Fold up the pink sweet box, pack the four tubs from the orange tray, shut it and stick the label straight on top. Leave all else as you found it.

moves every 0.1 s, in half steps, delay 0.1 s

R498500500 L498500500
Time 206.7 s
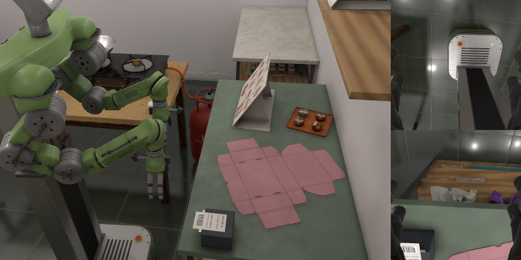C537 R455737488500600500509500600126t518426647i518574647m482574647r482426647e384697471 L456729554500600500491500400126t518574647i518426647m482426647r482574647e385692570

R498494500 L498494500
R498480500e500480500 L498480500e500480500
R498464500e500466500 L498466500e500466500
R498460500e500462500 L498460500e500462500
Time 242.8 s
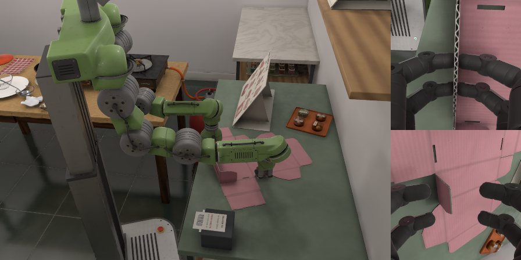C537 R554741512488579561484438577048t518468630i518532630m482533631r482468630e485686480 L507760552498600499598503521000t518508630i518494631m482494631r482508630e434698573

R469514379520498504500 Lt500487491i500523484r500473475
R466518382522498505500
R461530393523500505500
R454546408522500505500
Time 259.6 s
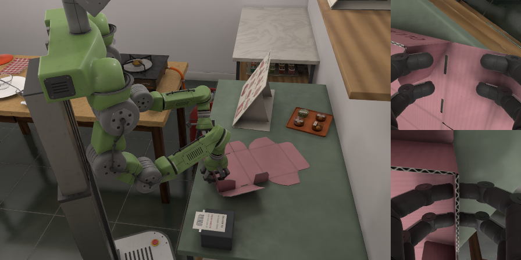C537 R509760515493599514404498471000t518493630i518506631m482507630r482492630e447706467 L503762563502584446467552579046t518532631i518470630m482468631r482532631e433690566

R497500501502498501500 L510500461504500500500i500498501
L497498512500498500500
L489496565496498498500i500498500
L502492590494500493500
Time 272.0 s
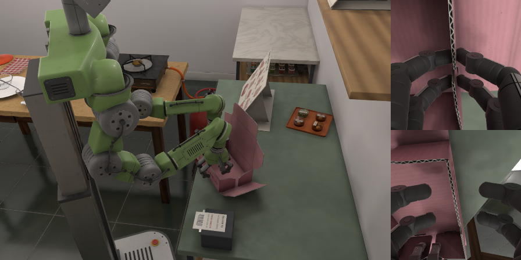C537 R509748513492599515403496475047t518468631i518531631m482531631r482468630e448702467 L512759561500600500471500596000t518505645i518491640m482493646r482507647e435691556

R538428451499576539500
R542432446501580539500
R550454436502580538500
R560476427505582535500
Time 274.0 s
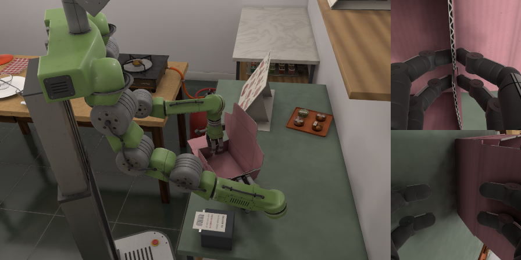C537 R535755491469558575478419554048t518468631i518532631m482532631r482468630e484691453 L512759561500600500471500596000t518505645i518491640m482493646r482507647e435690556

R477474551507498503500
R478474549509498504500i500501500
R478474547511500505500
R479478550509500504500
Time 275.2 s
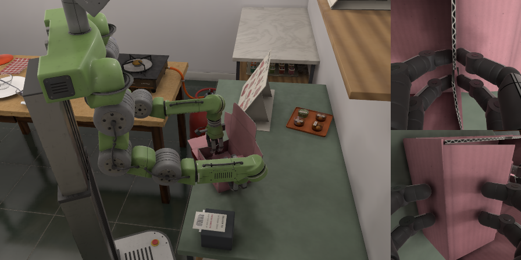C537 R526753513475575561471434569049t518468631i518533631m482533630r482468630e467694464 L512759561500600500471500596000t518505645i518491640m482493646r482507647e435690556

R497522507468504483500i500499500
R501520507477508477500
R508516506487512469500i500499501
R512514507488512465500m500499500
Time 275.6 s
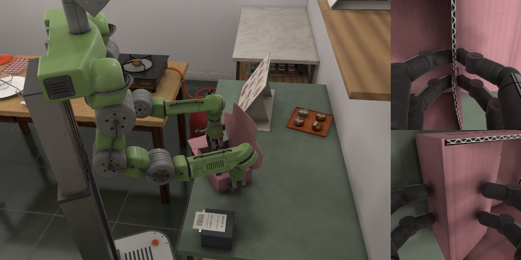C537 R527758514489588546466454582049t518468631i518533630m482533631r482468630e460696466 L512759561500600500471500596000t518505645i518491640m482493646r482507647e435690556

R512512507487510464500i500498501
R514514508486508466500
R514514508484508465500i500497500
R514516508481508466500
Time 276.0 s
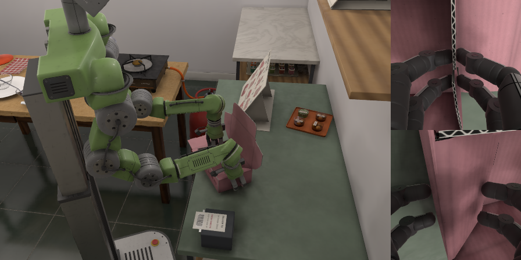C537 R531761515515592536462471588050t518468631i518534631m482532631r482468630e450700465 L512759561500600500471500596000t518505645i518491640m482493646r482507647e435690556

R512516507481506468500
R508510506485502479500i500497500
hold
R500502500499500497500i500497499
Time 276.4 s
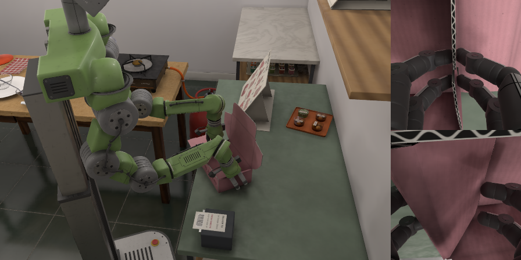C537 R534763516533591525461489592049t518468631i518532631m482532631r482468630e445703465 L512759561500600500471500596000t518505645i518491640m482493646r482507647e435690556

hold
hold
R503506499494500498500t500501500i500499500m500499500r500502500
R507510499491500496500t500504500i500499500m500495500r500505500
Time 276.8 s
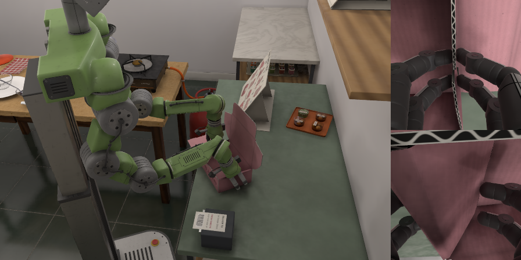C537 R534764516534591524461490592048t518468631i518532631m482532631r482468630e444703465 L512759561500600500471500596000t518505645i518491640m482493646r482507647e435690556

R508512501492500494500i500501500
R508510501492500494500m500495500r500505500
R505508498t500506500m500495500r500505500
R503504497m500495500r500499500
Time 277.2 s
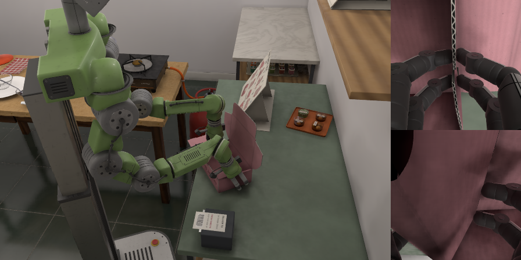C537 R536766516537591518461497592045t518472631i518533630m482527631r482473630e446704466 L512759561500600500471500596000t518505645i518491640m482493646r482507647e435690556

R502502496m500499500r500499500
Rt500500499i500493499m500495498r500505499
R502500496t500506496i500483495m500485493r500516494
R502500496t500512493i500475489m500476487r500524488
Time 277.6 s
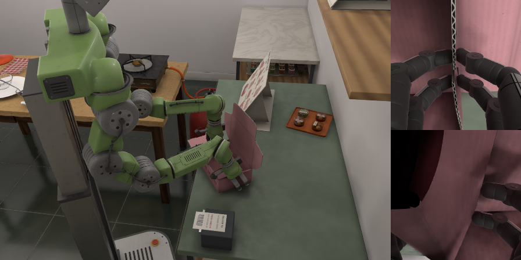C537 R536767516537591518461497592039t518476630i518531630m482524630r482476630e446704466 L512759561500600500471500596000t518505645i518491640m482493646r482507647e435690556

R500500496502500501500t500513493i500477488m500478487r500522487
R499500497t500509496i500485493m500484492r500520489
Rt500511497i500489498m500485495r500521490
R500496500500500500500t500508499i500492500m500486496
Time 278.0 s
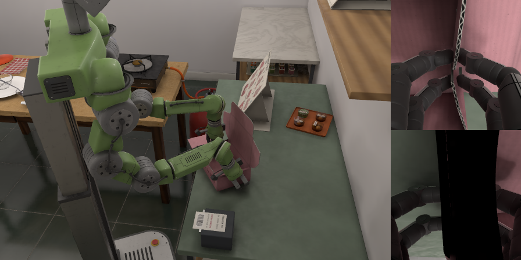C537 R536767514536591519461496592007t518487625i518510622m482510623r482487625e446704466 L512759561500600500471500596000t518505645i518492640m482493646r482508647e435690556

Rt500508497i500492498m500486494r500518491
R501498498i500491495m500485491r500518489
Rt501504496i500495497m500489493r500513491
R499498497t501503497i500497498m500491494r500511492
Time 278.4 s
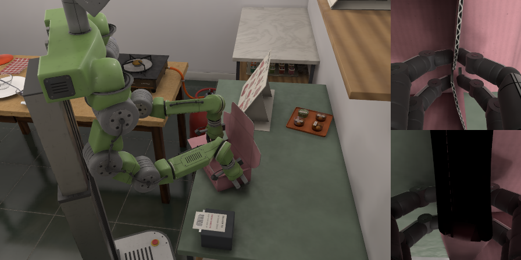C537 R537767514536591519461496592006t518488627i518510625m482510626r482488628e446704466 L512759561500600500471500596000t518505645i518492640m482493646r482508647e435690556

R500498496
hold
Rr500511493
Rt499502499
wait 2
R500500496499500493500t500499500i500500501m500494497r500507495
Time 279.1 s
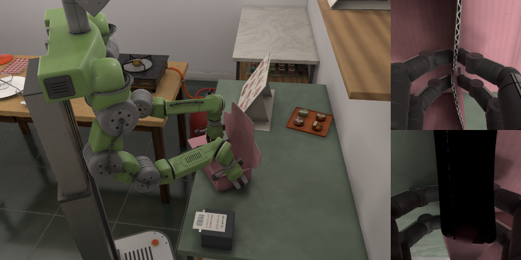C537 R537767514536591519461496592006t518488627i518510624m482510626r482488628e446704466 L512759561500600500471500596000t518505645i518492640m482493646r482508647e435690556

R500500496497500486500t500497501i500503502m500497499r500504497
R497498497501500481500t500496502i500504502m500499500r500503498
R497496497507500477500i500506503m500501501r500500499
R496498498512500477500t500498501i500505502m500501501r500499500
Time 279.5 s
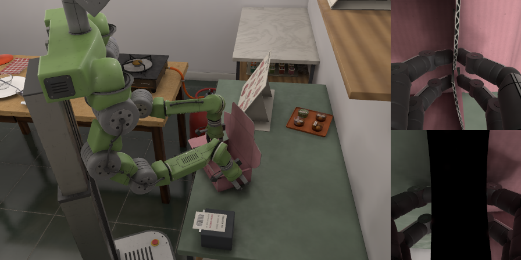C537 R537767513544588518461500592011t518486628i518513626m482510627r482488628e442705464 L512759561500600500471500596000t518505645i518492640m482493646r482508647e435690556

R496498500512500477500t500504500i500499501m500496500r500505500
R496500498507500483500r500505500
R494504498t500503500i500497501m500496500
R499500502499500502500 L500500500500500500500
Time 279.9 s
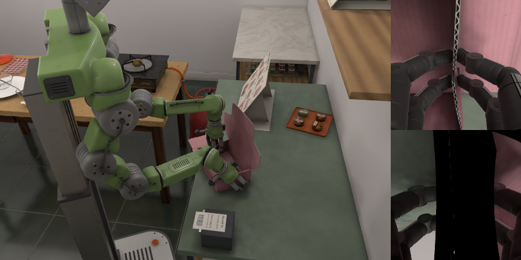C537 R538765513556579524461500592011t518487628i518515628m482511629r482488629e436707460 L512759560500600500471500596000t518505645i518491640m482493646r482508647e435690556

R499500502
L498500499
hold
hold
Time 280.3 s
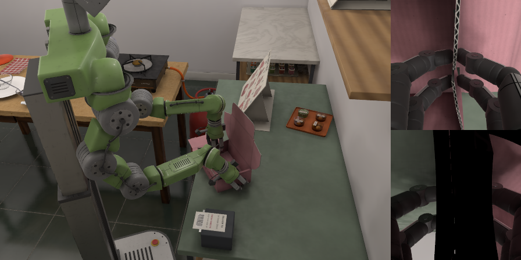C537 R538765513555580523461499592010t518488629i518514629m482511629r482489629e437706461 L512759561500600501471500596000t518505645i518491640m482493646r482508647e435690556

R494510498505500489500i500501500r500503499
R491516496507500479500m500498499
R489520495504500484500
hold
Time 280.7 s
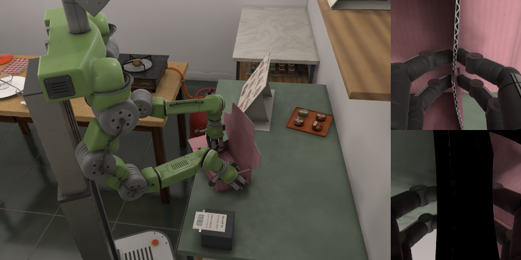C537 R538765514560576525461500592010t518488629i518514629m482511629r482488630e434707460 L512759561500600501471500596000t518505645i518491640m482493646r482508647e435690556

hold
L500500500
hold
hold
Lt500503501i500510495m500509496r500491496
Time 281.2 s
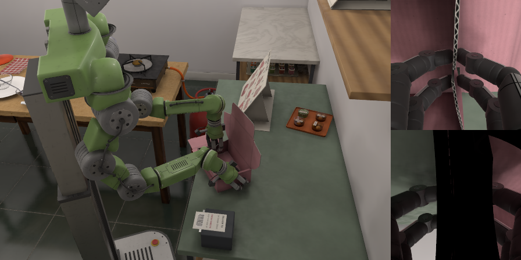C537 R538765514559577526461499592011t518488629i518514629m482511629r482488630e435707460 L512759561500600501471500596000t518505645i518491640m482493646r482508647e435690556

Lt500519506i500493505m500491503r500509503
Lt500542508i500468511m500462507r500538506
Lt500556502i500442509m500441503r500555502
Rt500499500 Lt500548495i500442501m500443496r500556496
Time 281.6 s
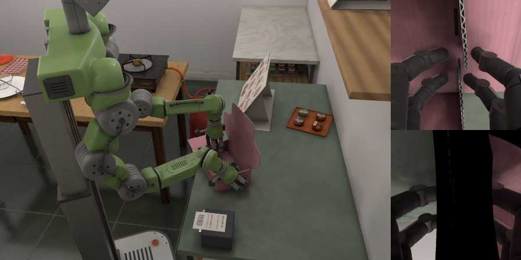C537 R538765514559577526461499592011t518488629i518514629m482511629r482488630e435707460 L512759561500600500471500596044t518535653i518475649m482473652r482528653e435690556

Lt500529493i500462496m500464493
Lm500484495
hold
hold
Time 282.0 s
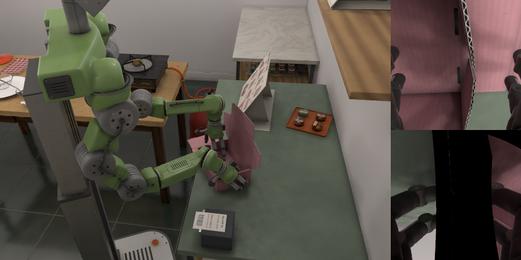C537 R538765514559577526461499592012t518487629i518514629m482511629r482488630e435707460 L512759561500600500471500596126t518573647i518427647m482427647r482573647e435690556

Ri500501500m500498499
hold
hold
hold
Rt500504498i500494497m500493496r500509495 L498478499t500493500i500505500m500505500r500494500
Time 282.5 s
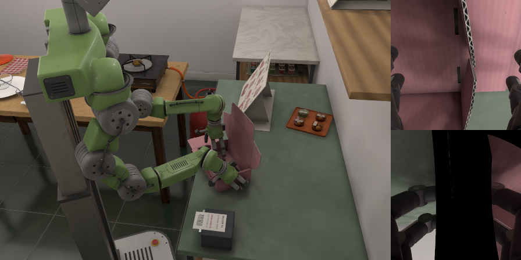C537 R538765514559577526460499592012t518487629i518515629m482511629r482488630e435707460 L512759561500600500471500596126t518574646i518427647m482426647r482573647e435690556

Rt500510495i500486492m500485490r500516489 L496458498t500487500i500511500m500511500r500489500
Rt500513492i500481488m500479485r500522484 L496468498t500488500i500511500m500511500r500489500
Ri500485490 L498490499t500491500i500510499m500511499r500489499
Lt500494500i500510499m500511499r500489499
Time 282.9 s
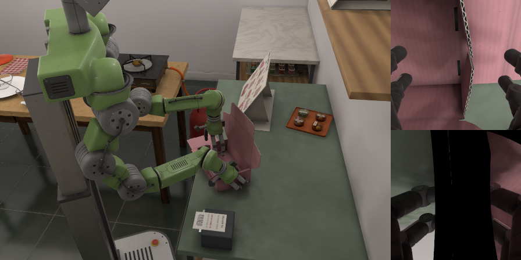C537 R538765514559577526461499592005t518490628i518511627m482510629r482489629e435707460 L511754560500600500471500596108t518561647i518438647m482438647r482562647e434688556

R500500500500500500500t501511493 Lt500495500i500510500m500511500r500489500
Lt500495500i500512500m500512500r500487500
Ri500484490r500521485 Lt500494500i500512498m500513496r500487495
L496498498t500493500i500511495m500512493r500488492
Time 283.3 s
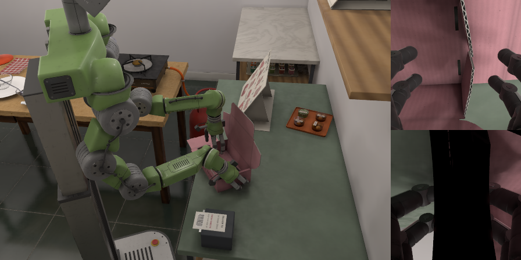C537 R538765514557578525461499592005t519490628i518511627m482510629r482489629e436707460 L512754560500600500471500596088t518554647i518451647m482452646r482548646e434688556

Lt500492500i500512488m500512487r500488486
Lt500491497i500511486m500505493r500495493
Lt500491493i500504493m500504493r500496493
Lt500491490i500503495m500503495r500498496
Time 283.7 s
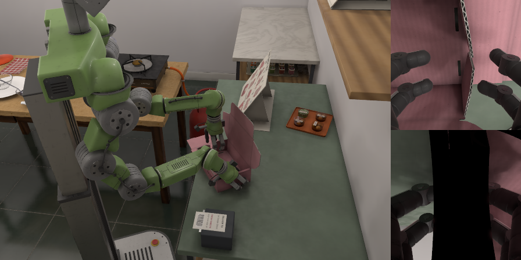C537 R538765514558578525460499592005t519490628i518511627m482510629r482489629e435707460 L511754560500600500471500596061t518544645i518467634m482465635r482534634e434688556

Lt500492491
Lt500496495
R495508496503502493500 L498486499t500497496i500500499
R490520494503502486500 L497466501t500497495
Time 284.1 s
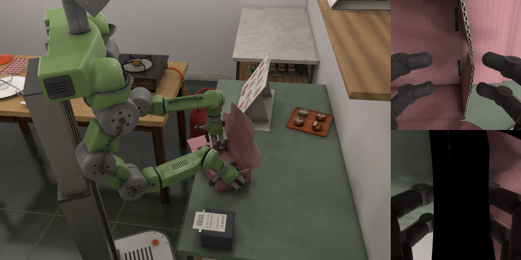C537 R538765514558577526461499592005t519490628i518511627m482510629r482489629e435707460 L511753560500600500471500596050t518535635i518468631m482468631r482532631e434688556

R490524494 L497450503498500499500t500498501i500504499m500504499r500496499
L495444507496498498500t500502502i500500499m500499500r500501500
R490526492501502492500 L483458525486494497500t500500498i500499500m500499500r500501500e481492514
Re479508487 L469476550471490492500t500499496e465510522
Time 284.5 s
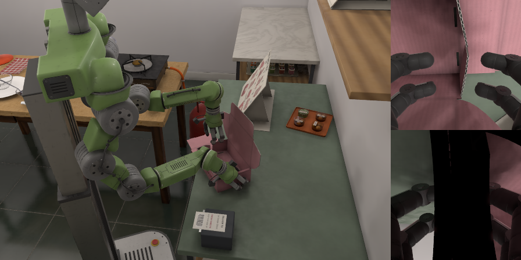C537 R538765514559577526461500592005t519490628i518511627m482510629r482490630e435707460 L511743562502600498470503595048t518534635i518470630m482469630r482531630e433684557

R490518494 L460486566464488487500e459514526
R490514494 L458488569462488487500e463510526
R490512492 L458500571462492487500e476508527
L460512576462498487500e489508532
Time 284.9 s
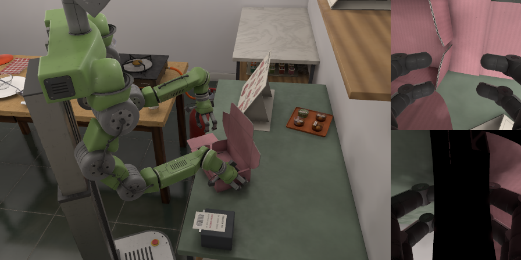C537 R537765514559576525461500592005t519490628i518511627m482510629r482490630e434707460 L502740575512595472464531588048t518532631i518468631m482468630r482532630e425687562

L463518580461500484500
L463520580461500484500
L461520579463500485500
L462520577463500485500
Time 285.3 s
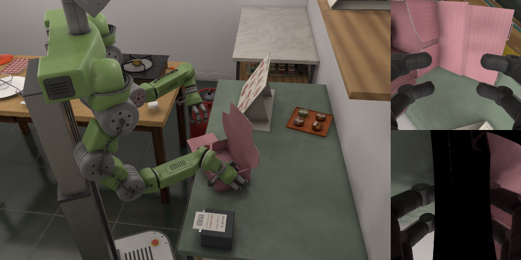C537 R537764514560576525461500592005t519490628i518511627m482510629r482490630e434707459 L494743592523580445469560574048t518532631i518468631m482468630r482532630e425688571

R495514491511502494500 L471524555470500488500
R496514490520502498500 L486530524482500492500
R496514490525500502500 L491532505489500495500
R496514488527500503500 L493532501491498496500
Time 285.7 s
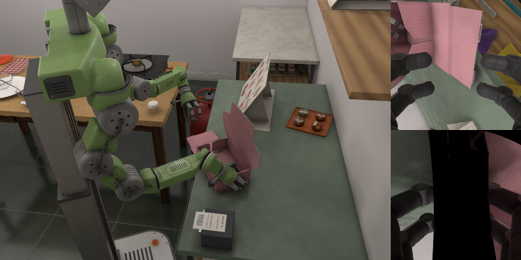C537 R537764513558575531461491592005t519490628i518511627m482510629r482490630e433707459 L490749602529565430475576560048t518532631i518468631m482468630r482532630e428688584

R496514490529502503500 L493532501489498495500
R495514491529502503500 L493532501489500495500
R495514491529500503500 L495522502493500495500
R496514494527500503500 L498510499
